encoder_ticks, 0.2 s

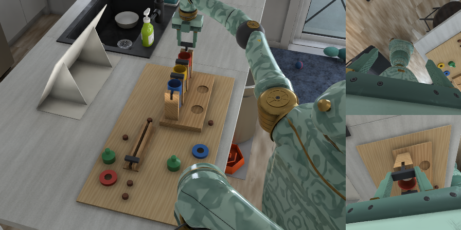R joints 82 113 -75 46 -128 118 -159, 52 -814 1110, 0 0 -100, -80 59 0, 49. L joints 135 15 -101 81 -92 119 -156, 435 49 1297, 0 0 -100, 0 -100 0, 110. Torso joints 381. Base. Camera 599 312 1983, -28 -64 -71, -92 40 0
2976,3332,1196,2575,597,3385,241,49,3585,2220,899,2972,997,3402,275,110,381,0,0,2048

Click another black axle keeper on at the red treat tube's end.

2997,3334,1169,2581,606,3368,252,36,3585,2220,899,2972,997,3402,275,110,381,0,0,2048
